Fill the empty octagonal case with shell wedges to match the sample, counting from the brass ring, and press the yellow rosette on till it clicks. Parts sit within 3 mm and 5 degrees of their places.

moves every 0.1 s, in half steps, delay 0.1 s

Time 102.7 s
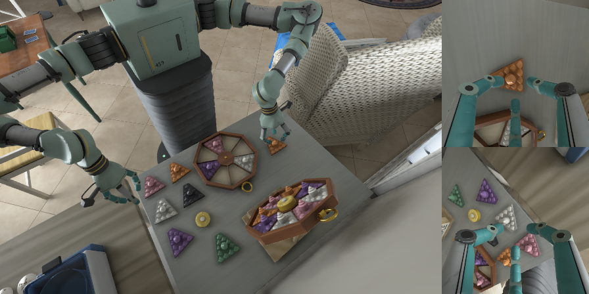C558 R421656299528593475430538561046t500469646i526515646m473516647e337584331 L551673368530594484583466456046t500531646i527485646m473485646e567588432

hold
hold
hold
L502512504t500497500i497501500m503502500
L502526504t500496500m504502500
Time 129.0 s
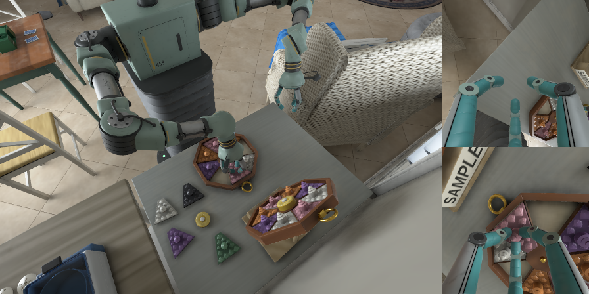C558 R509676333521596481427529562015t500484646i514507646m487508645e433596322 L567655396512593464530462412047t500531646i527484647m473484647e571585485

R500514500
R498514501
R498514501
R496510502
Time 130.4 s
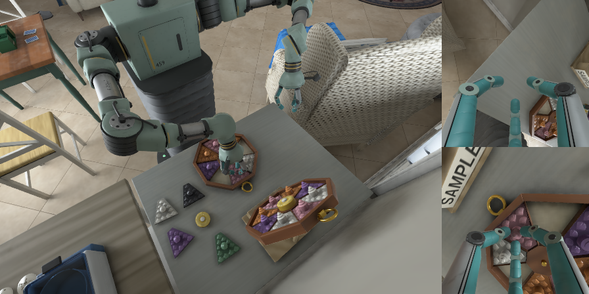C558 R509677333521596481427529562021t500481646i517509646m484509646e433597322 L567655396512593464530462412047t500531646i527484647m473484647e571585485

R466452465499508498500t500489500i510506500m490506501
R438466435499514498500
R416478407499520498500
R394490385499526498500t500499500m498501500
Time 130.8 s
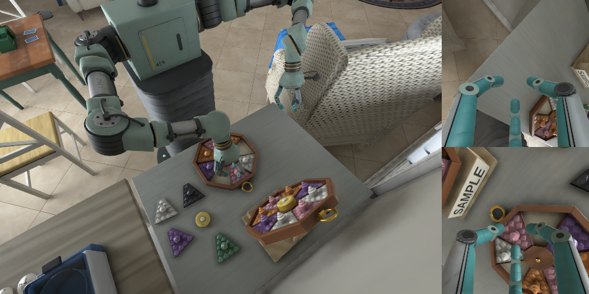C558 R503670326521595479431530565044t500470646i526515646m475515647e428593320 L567655396512593464530462412047t500531646i527484647m473484647e571584485

R383496372499528498500t500499500
R375498365497530499500
R374498363496530497500e387496481
R374498361496530497500
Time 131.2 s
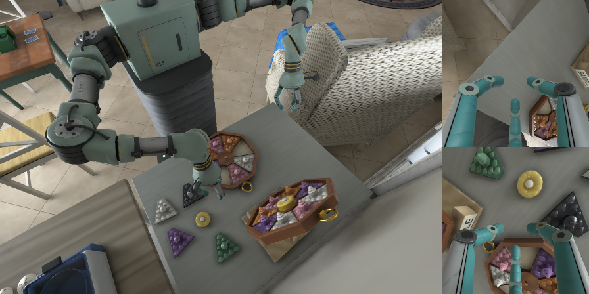C558 R485670306519595475442531575046t500469646i527515646m473516646e410592314 L566655396512593464530462412047t500531646i527484647m473484647e571585485

R374498363496530497500
R379500367497530499500
R386504377497528499500
R405512399497524499500
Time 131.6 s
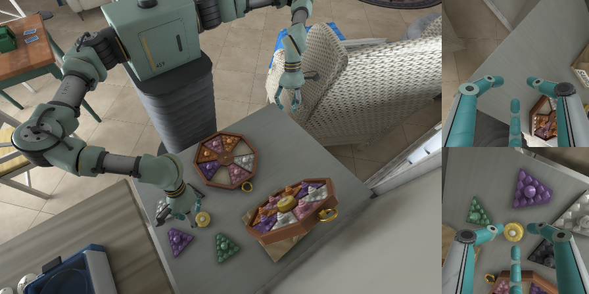C558 R466670284516594471455533583046t500469646i527515646m473516646e392592312 L566655396512593464530462412047t500531646i527484647m473484647e570585485

R428516424497518499500
R455516453
R475514476
R489508492
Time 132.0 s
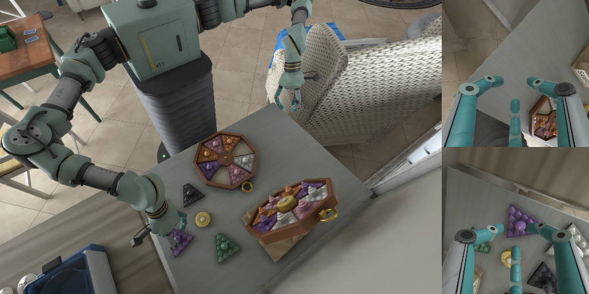C558 R455673271513594469463534587046t500469646i527515646m473516646e385594312 L566655396512593464530462412047t500531646i527484647m473484647e570585485

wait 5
R499498503
hold
hold
R499512503t500505500i496498500m504497500
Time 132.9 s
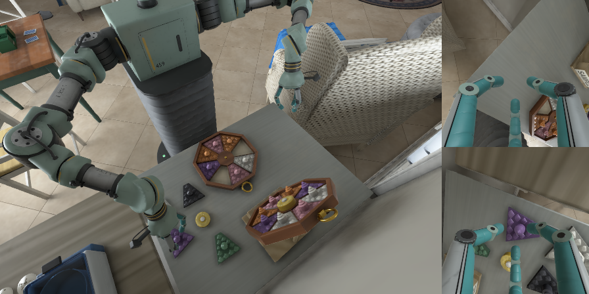C558 R455674271513594469464534587046t500469646i527515646m473516646e384595313 L566655396512593464530462412047t500531646i527484647m473484647e570585485

R499526503
R499536503i496498500
R498538501t500505500i496498500m504498500
R498532501i496498500m504498500
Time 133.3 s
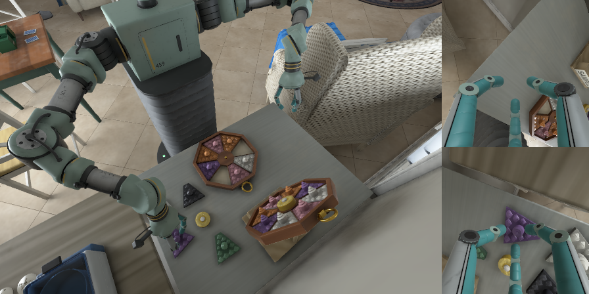C558 R455678271513594469464534587037t500474646i523513646m477513646e385597313 L566655396512593464530462412047t500531646i527484647m473484647e570585485

R498524501t500504500i496498500m504498500
R499514503t500504500i496498500m504498500
Rt500504500i496498500m504498500
Rt500504500i496498500m504498500
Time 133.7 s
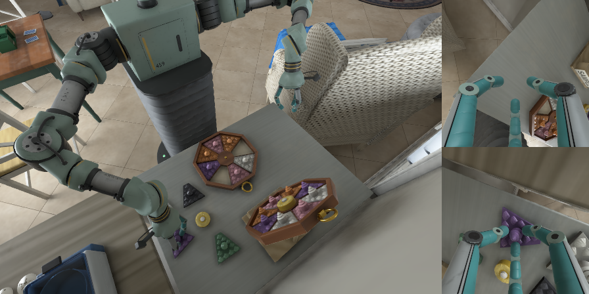C558 R455682271513594469464534587027t500479646i519511646m482511646e386600313 L566655396512593464530462412047t500531646i527484647m473484647e570585485

R498502501t500504500i496498500m504498500
Rt500504500i496498500m504498500
Rt500505500i500501500m504498500
Rt500506497i492496496m508496496
Rt500513493i483491490m516491490
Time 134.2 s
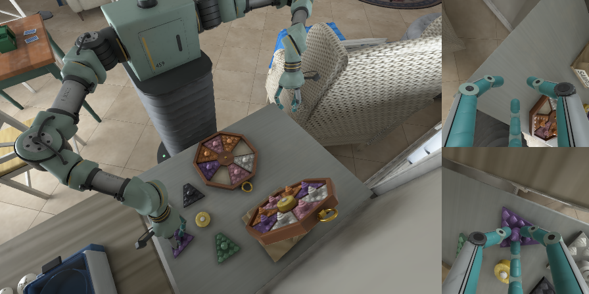C558 R455682271513594468464534587019t500483647i516509647m485508647e386600313 L566655396512593464530462412047t500531646i527484647m473484647e570585485

R496500502t500518489i476486484m522487484
R496492502i477487485m521487485
R496480502t500517491i478487486m521488486
R498460501
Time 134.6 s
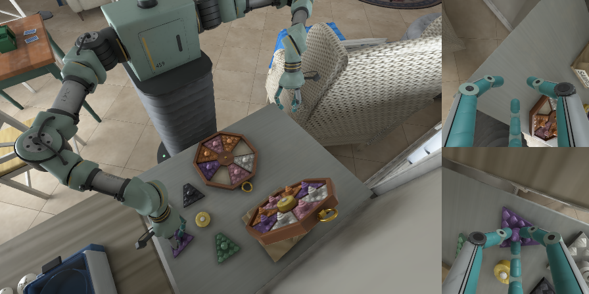C558 R455682271513594469464534587016t500485646i514508645m487508645e386600313 L566655396512593464530462412047t500531646i527484647m473484647e570585485

R503442505
R511434519499492498500
R523436540500484500500
R543448570500470500500e511464499
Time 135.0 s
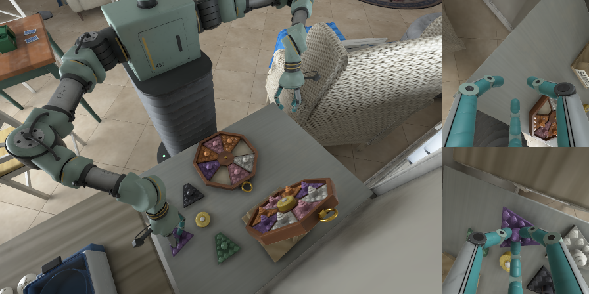C558 R456674272514594469462534586016t500485646i514508645m487508645e385596313 L566655396512593464530462412047t500531646i527484647m473484647e570585485

R563462599500458500500e521472499
R579478624500448500500e537482498
R588490637500442500500e550490498
R592496646500438500500e566496499
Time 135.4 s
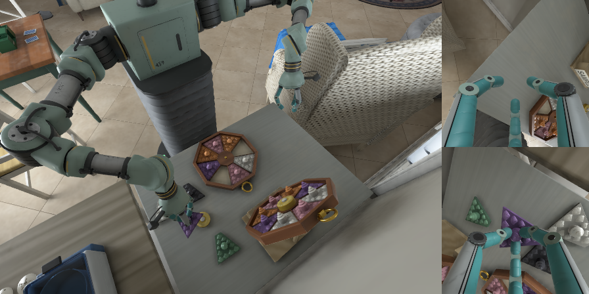C558 R466668288520594472444534575015t500485646i514508645m487508645e387591312 L566655396512593464530462412047t500531646i527484647m473484647e570584485

R594498650500438500500e576496501
R594496650500436500500
R594496650502436499500
R596496649502436499500
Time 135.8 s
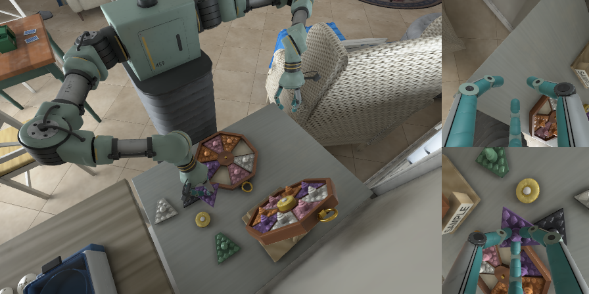C558 R482668311528594480422534552015t500485646i514508645m487508645e397590312 L567655396512593464530462412047t500531646i527484647m473484647e570585485

R594498650502438499500
R596498649500438500500
R595498647499438498500
R591500643499438498500e613504537
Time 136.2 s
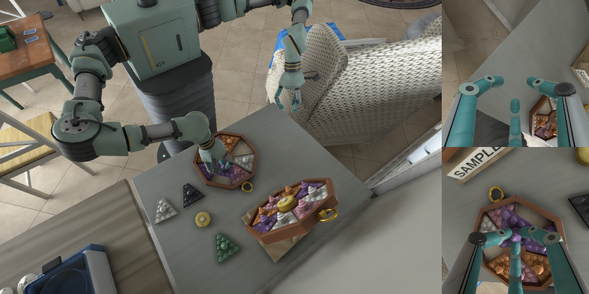C558 R498668335533594491409534522015t500485646i514508645m487508645e414590315 L567655396512593464530462412047t500531646i527484647m473484647e570585485

R584504633501444497500e612508544
R568514609502454499500
R550520582502466499500
R530520550500478500500
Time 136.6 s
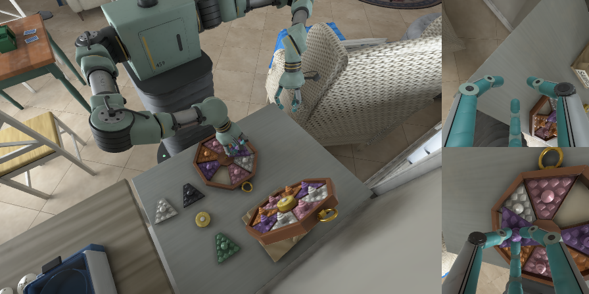C558 R511670356534594502406534494015t500485646i514508645m487508645e431591321 L567656396512593464530462412047t500531646i527484647m473484647e570585485

R515516526
hold
hold
hold
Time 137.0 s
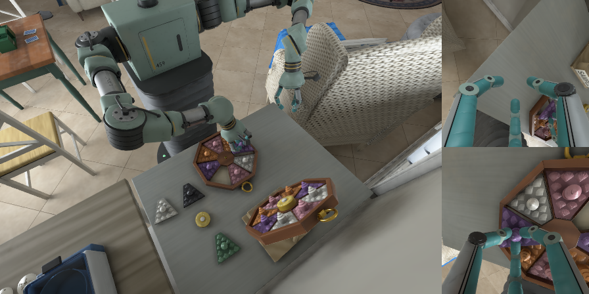C558 R514673360534594504407534487015t500485646i514508645m487508645e437594324 L566655396512593464530462412047t500531646i527484647m473484647e570585485

hold
R496504502500498496500
R496512502499496494500
R496516502
R497516504
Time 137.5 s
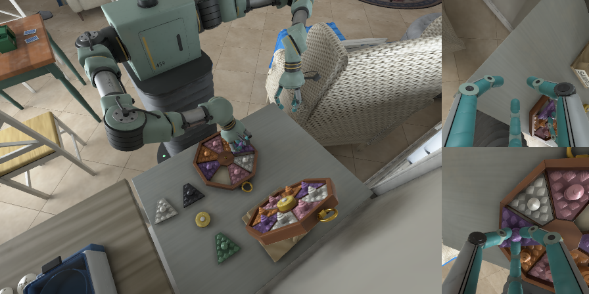C558 R514674361535593504407536487015t500485646i514508645m487508645e436595324 L567655396512593464530462412047t500531646i527484647m473484647e570585485

R500514504
R502512504
R502512504
R499514503
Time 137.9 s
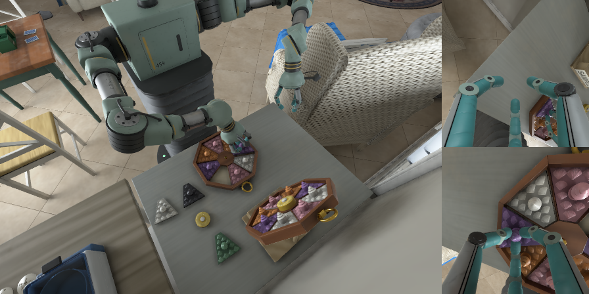C558 R514676361536593504408537486015t500485646i514508645m487508645e436597324 L567655396512593464530462412047t500531646i527484647m473484647e570585485

R496516502
R496516502
R498512501
R498506501
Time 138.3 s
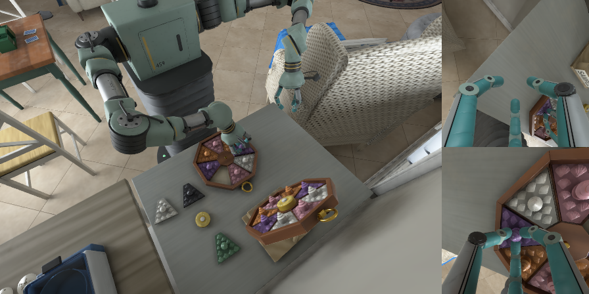C558 R514679361536593504408537486016t500485646i514508645m487508645e437599324 L567655396512593464530462412047t500531646i527484647m473484647e570585485

hold
hold
Rt500513493i483489490m516491490
R498496501t500504498i494496497m506497497
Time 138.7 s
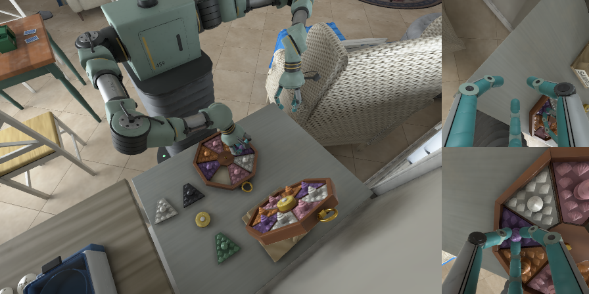C558 R515680361536593504408537486016t500484646i514508645m487508645e437600324 L567655396512593464530462412047t500531646i527484647m473484647e570585485

R498488501t500499500i501500500m499500500
R498478501t500498500i502501500m498501500
R497462499t500497500i502502500m498502500
R492452497t500496500i503502500m497502500
R481450487500506500500t500488500i510506500m489506500
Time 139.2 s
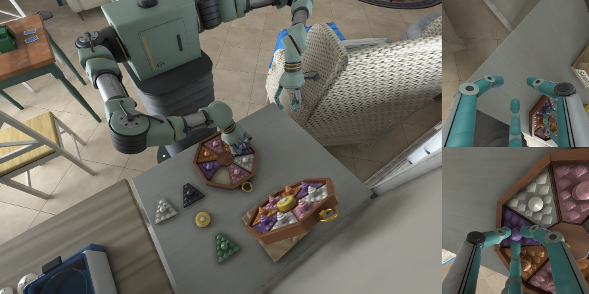C558 R515678361536593504408537486020t500482646i516509646m485509646e437598324 L567655396512593464530462412047t500531646i527484647m473484647e570585485

R463454473500514500500i509505501m489506501
R437466452500526500500t500491501i508504501
R412478431502538499500
R392488414501546502500i502501500
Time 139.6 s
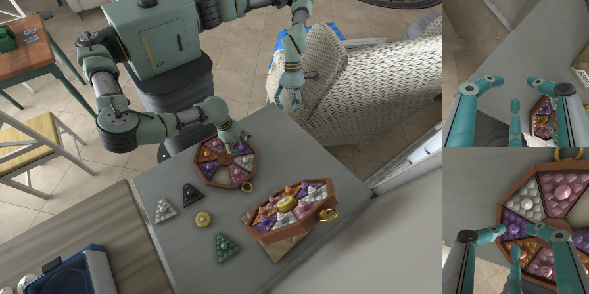C558 R510671358537593502407537491042t500471646i525514646m475515646e432593321 L567655396512593464530462412047t500531646i527484647m473484647e570585485

R378494403501552502500e382492461
R374496399501554502500e373490466
R371498398501556502500e370496474
R371500398501556502500e369496481
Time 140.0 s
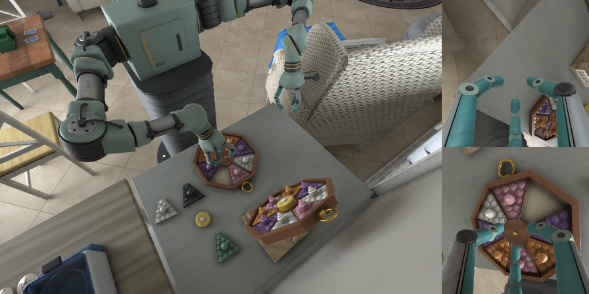C558 R493669342536593493408536516046t500469647i527515646m473516647e413592315 L566655396512593464530462412047t500531646i527484647m473484647e571585485

R370500396501556502500e366500489
R370496396501554502500e368500497
R370498396501554502500e371500504
R370498396501556502500e376496510
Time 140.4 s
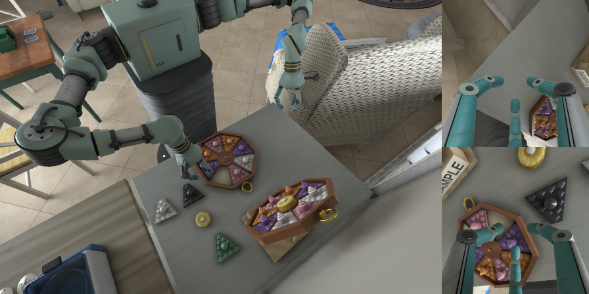C558 R473670325531593483417536544046t500469647i527515646m473516647e392591312 L567656396512593464530462412047t500531646i527484647m473484647e570585485

R373500397500556500500
R376502400500554500500
R384506407501550502500
R404512424501540502500
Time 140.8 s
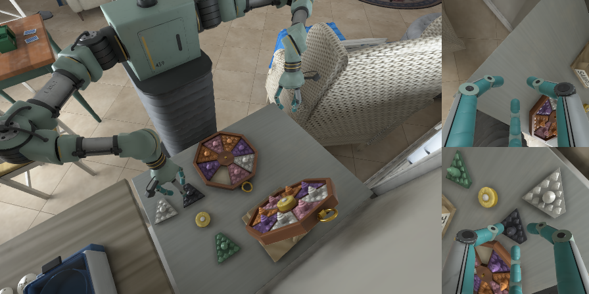C558 R453670308525594475434535567046t500469647i527515646m473516647e372591314 L566655396512593464530462412047t500531646i527484647m473484647e570585485

R428518443501530502500
R455518466500518500500
R476514483500510500500
hold
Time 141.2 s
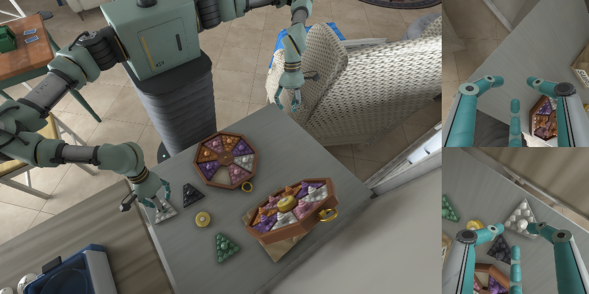C558 R440672297519594472448534578046t500469647i527515646m473516647e362593317 L566655396512593464530462412047t500531646i527484647m473484647e570585485

hold
hold
hold
R499514503t500506500i496498500m504497500
R499528503
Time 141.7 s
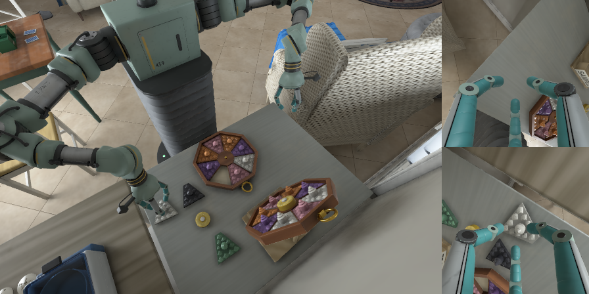C558 R438674296519594472449534579046t500469647i527515646m473516647e361594317 L566655396512593464530462412047t500531646i527484647m473484647e571585485

R499538503t500506500i496498500m504497500e513518496
R499536503t500506500i496498500m504498500e513514496
R498532501t500506500i496498500m504498500
R498526501t500506500i496498500m504498500
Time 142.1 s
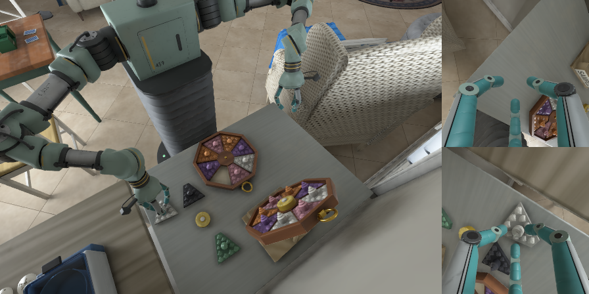C558 R439679297519594472449534579035t500476647i523513646m478513647e362596317 L566655396512593464530462412047t500531646i527484647m473484647e571585485

R498516501t500506500i496498500m504498500
Rt500506500i496498500m504498500
Rt500506499i496498500m504498500
Rt500501499i496498500m504498500
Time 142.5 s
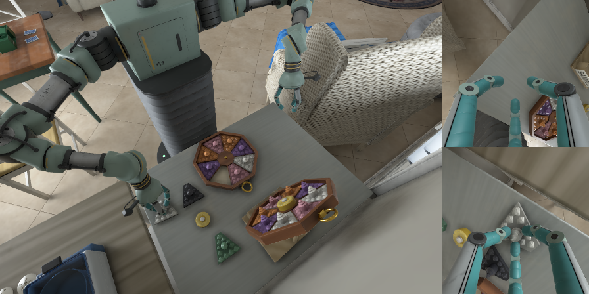C558 R439682296519594471449534579023t500483647i518510646m482510646e363597317 L566655396512593464530462412047t500531646i527484647m473484647e571585485

Ri496498500m504498500
Rt500502499i499500500m501500500
Rt500511496i491496496m509496496
Rt500518492i483491490m517491490
Rt500522489i477487485m523487485
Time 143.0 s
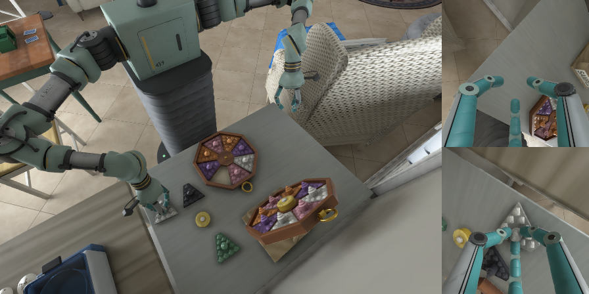C558 R439682296519594471449534579017t500485647i515508646m485508646e363598317 L566655396512593464530462412047t500531646i527484647m473484647e571585485

R497492504t500520489m522486485
R497482504
R497464504
R504444503498502501500
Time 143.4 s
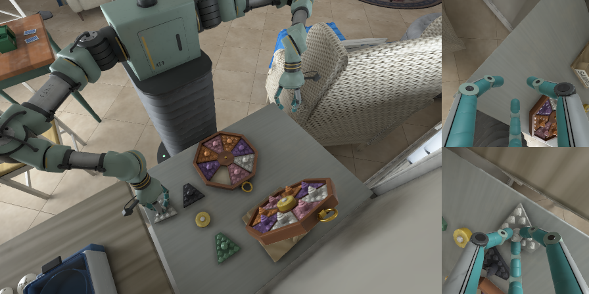C558 R439681297519594472449534579015t500486646i514509646m486508646e363597317 L566655396512593464530462412047t500531646i527484647m473484647e571585485

R518434514498508501500
R540434528500514500500
R573448547500524500500
R604464565500534500500e630484471
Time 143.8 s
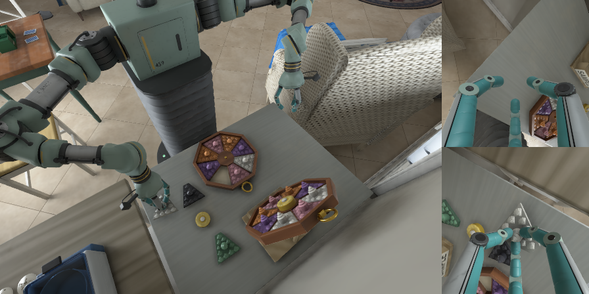C558 R442672299517594470453534581015t500486646i514509646m486508646e364593316 L566655396512593464530462412047t500531646i527484647m473484647e571585485

R632480581500542500500e673492473
R645490590500548500500e703500485
R654494595500550500500
R654496599500550500500
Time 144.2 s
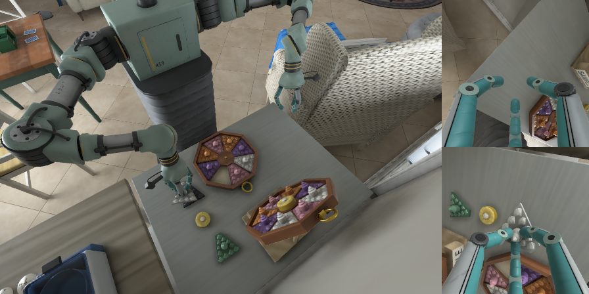C558 R462669311510594467473534590015t500486646i514509646m486508646e387591312 L567655396512593464530462412047t500531646i527484647m473484647e571585485

R650500595499550498500
R638506589499546498500
R613516574499538498500
R585522557499528498500
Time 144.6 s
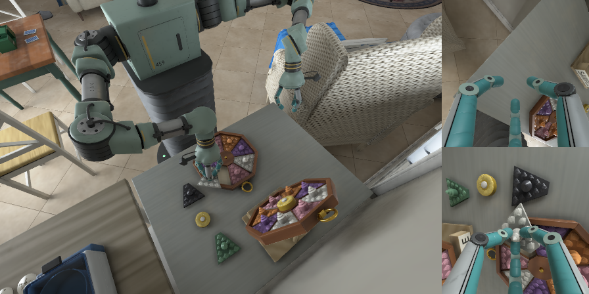C558 R486669325501594466497534594015t500486646i514509646m486508646e420594317 L567656396512593464530462412047t500531646i527484647m473484647e571584485

R550522536
R524516517499508498500
hold
hold
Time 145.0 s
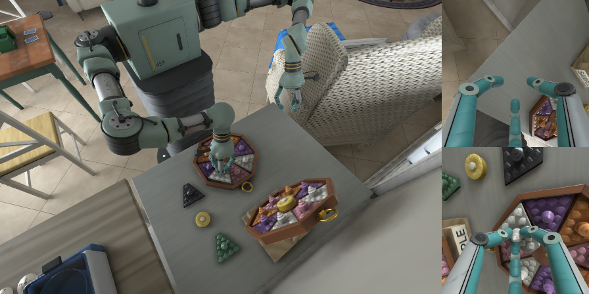C558 R494673331498594465507535594015t500486646i514509646m486508646e434598323 L567655396512593464530462412047t500531646i527484647m473484647e571584485

hold
R498498501500500500500t500518490i479486486
hold
hold
hold
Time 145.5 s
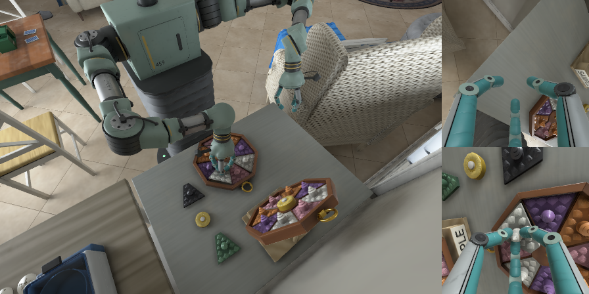C558 R495673331498594465507535594015t500486646i514509646m486508646e434598323 L567655396512593464530462412047t500531646i527484647m473484647e571584485

hold
hold
R496496500
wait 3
R496504500498496501500
R496510500498492501500
R496514500
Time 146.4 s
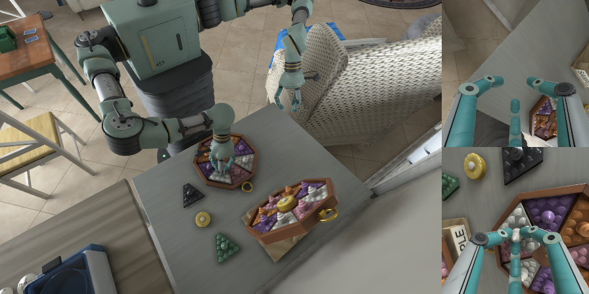C558 R494673331498594465506535593015t500486646i514509646m486508646e434598323 L567655396512593464530462412047t500531646i527484647m473484647e571584485

R496514497498496501500i480485486m523486485
R496512495
R496512495
R496512497
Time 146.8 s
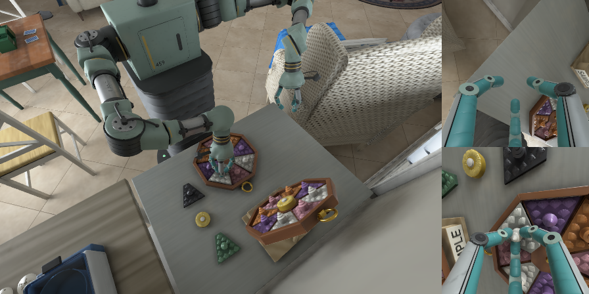C558 R494676330498593464504536593015t500486646i514508646m486508646e434600323 L567655396512593464530462412047t500531646i527484647m473484647e571584485

R496514497
R497516499
R496514502
R498510501
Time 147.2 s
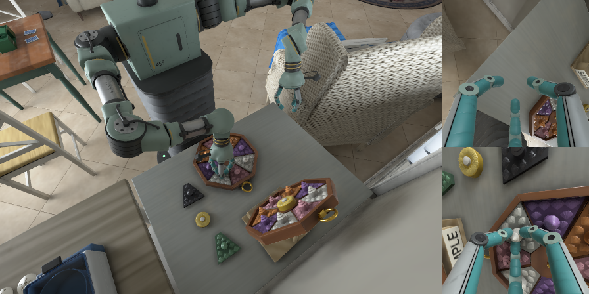C558 R494679330498593464504536593015t500486646i514508646m486508646e434601323 L567655396512593464530462412047t500531646i527484647m473484647e571584485

R498506501
hold
hold
hold
Rt500510496i489492494m512493494
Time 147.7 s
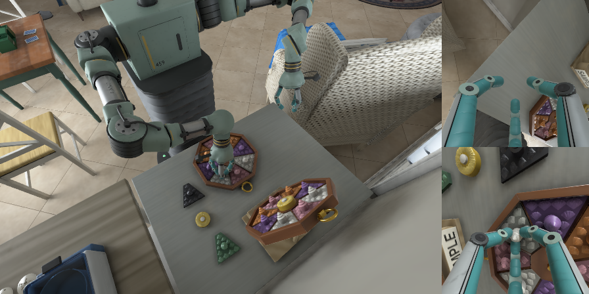C558 R494680330498593464504536593015t500486646i515508646m486508646e434602323 L566655396512593464530462412047t500531646i527484647m473484647e571584485

R496496502t500501500i499500500m501500500
R496490502t500499500i501501500m499501500
R497480499t500498500i502501500m498501500
R497466499t500497499i503501499m497502499
R496452497502498499500t500491500i507504500m493504500
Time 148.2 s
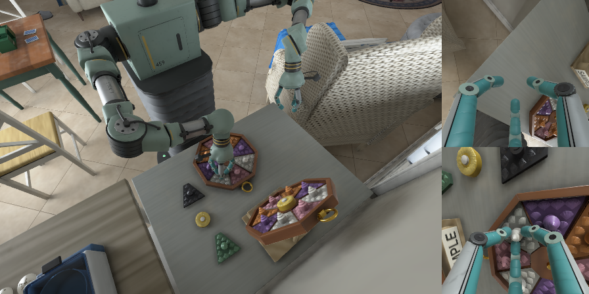C558 R494679330498593464504536593020t500484647i517509646m484509646e434602323 L567656396512593464530462412047t500531646i527484647m473484647e571584485

R491448486504496500500t500483499i514508500m486508500
R484454470509494500500t500477500i520512501m481511501
R472466442513490500500t500478499i518511500m482510500
R463478418520488499500t500486500i512507500
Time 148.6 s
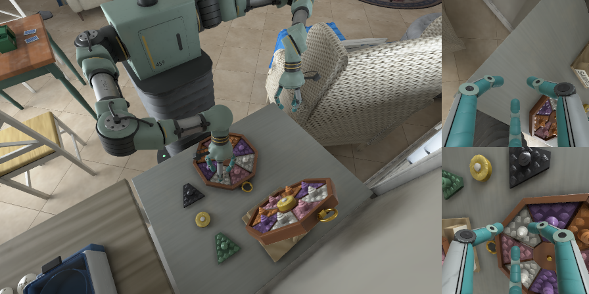C558 R493671327499594467501533594056t500464647i532518647m469518647e432597322 L567655396512593464530462412047t500531646i527484647m473484647e571584485

R455488397524484500500m493504500
R450492386527482500500
R448496383527480500500
R447498381529480500500
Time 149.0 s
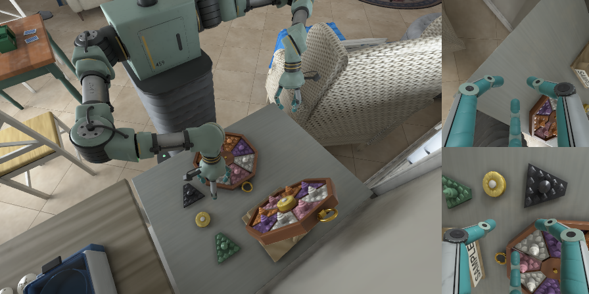C558 R487670312500598479493521598076t500454647i540523646m460523647e419596317 L566655396512593464530462412047t500531646i527484647m473484647e571584485

R449502385527480500500
R453510392525482501500
R460520413521484501500
R471530434516488501500
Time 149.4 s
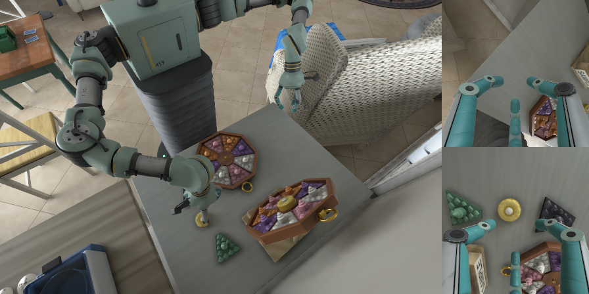C558 R479671294501600494483506598076t500454647i540523646m460523647e412597315 L566655396512593464530462412047t500531646i527484647m473484647e570584485

R481530460
R489524481
R494514492
hold
